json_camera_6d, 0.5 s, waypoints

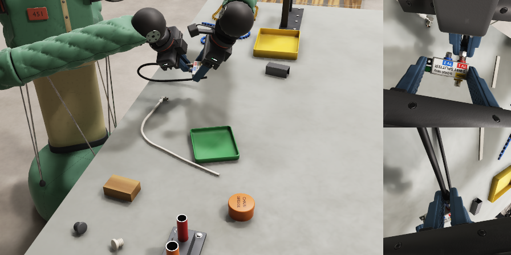R -18 -182 1296, 43 37 82, 10 -93 36, 10. L 20 -169 1271, -44 50 75, 13 -79 60, 62. Camera 700, -3 -81 -58
{"right": {"position": [-0.018, -0.182, 1.296], "rotation": [-0.896, 0.075, 0.437, 0.101, -0.926, 0.364], "gripper": 0.010}, "left": {"position": [0.020, -0.169, 1.271], "rotation": [-0.886, -0.368, -0.282, 0.135, -0.786, 0.603], "gripper": 0.062}}

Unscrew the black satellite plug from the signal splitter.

{"right": {"position": [-0.019, -0.184, 1.297], "rotation": [-0.931, 0.270, 0.247, 0.135, -0.372, 0.918], "gripper": 0.000}, "left": {"position": [0.019, -0.168, 1.271], "rotation": [-0.889, -0.363, -0.279, 0.127, -0.781, 0.611], "gripper": 0.053}}
